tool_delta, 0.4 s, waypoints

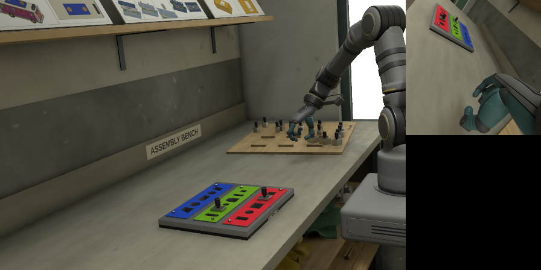R 270 363 1456, -4 100 -1, -96 -4 -29, 13, tips 14 22 90, 15 57 92, 5 37 62. Base. Camera 433, -2 21 98, 99 10 0

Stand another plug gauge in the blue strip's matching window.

R421341496501501514500t500500500i500500500m500500500 B500500500
